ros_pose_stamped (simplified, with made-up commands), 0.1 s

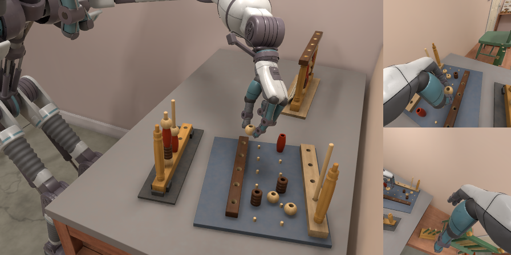R 643 -391 512, 0 0 -100, 100 0 0, 119, tips 21 -14 152, 30 130 154, 6 130 155. L 824 23 139, -20 -31 -93, -84 54 0, 12, tips 21 -34 153, 23 -78 155, 9 -54 81. Base. Camera 1012 -674 627, -38 73 -57, 89 46 0
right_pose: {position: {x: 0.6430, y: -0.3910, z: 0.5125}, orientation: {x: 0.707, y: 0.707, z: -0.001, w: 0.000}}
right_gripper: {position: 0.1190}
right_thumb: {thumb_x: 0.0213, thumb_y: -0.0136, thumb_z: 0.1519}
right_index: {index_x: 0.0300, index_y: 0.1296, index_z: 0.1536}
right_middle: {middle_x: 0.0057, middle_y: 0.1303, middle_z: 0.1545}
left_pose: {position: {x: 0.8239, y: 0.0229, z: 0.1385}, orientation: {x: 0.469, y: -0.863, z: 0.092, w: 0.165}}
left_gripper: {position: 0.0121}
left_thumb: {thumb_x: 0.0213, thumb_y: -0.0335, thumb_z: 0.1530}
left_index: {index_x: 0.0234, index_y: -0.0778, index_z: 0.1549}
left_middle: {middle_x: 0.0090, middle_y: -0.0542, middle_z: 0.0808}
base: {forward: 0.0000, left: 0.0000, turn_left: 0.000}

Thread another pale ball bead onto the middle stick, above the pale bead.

right_pose: {position: {x: 0.6436, y: -0.3914, z: 0.5121}, orientation: {x: 0.707, y: 0.707, z: -0.002, w: 0.001}}
right_thumb: {thumb_x: 0.0212, thumb_y: -0.0135, thumb_z: 0.1519}
left_pose: {position: {x: 0.7873, y: 0.0207, z: 0.1626}, orientation: {x: 0.539, y: -0.820, z: 0.105, w: 0.161}}
left_gripper: {position: 0.0000}
left_thumb: {thumb_x: 0.0224, thumb_y: -0.0433, thumb_z: 0.1506}
left_index: {index_x: 0.0252, index_y: -0.0693, index_z: 0.1525}
left_middle: {middle_x: 0.0089, middle_y: -0.0552, middle_z: 0.0794}
